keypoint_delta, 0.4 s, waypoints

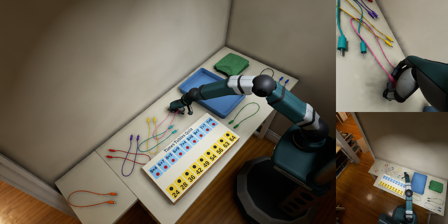R -30 1098 832, 3 99 10, -96 0 28, 11, tips 17 29 106, 18 65 108, 6 43 75. Base. Camera 1098, -6 79 61, 100 8 0

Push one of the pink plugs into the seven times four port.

R500501497494500509503500505t500504500i500496500m500499500
